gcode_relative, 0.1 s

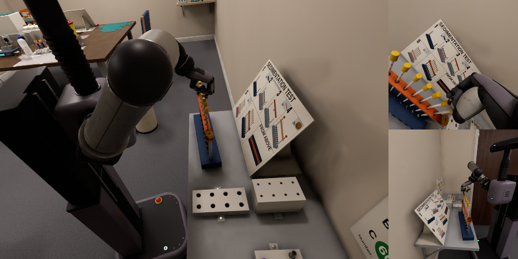R 387 -11 1077, 0 0 -100, 97 -26 0, 0, tips 18 37 67, 14 45 106, 5 37 63, -8 34 56. Base. Camera 235 -548 1437, 14 73 -67, 96 -27 -9

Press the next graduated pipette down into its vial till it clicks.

G91 G1 X-0.6 Y-2.4 Z-3.4
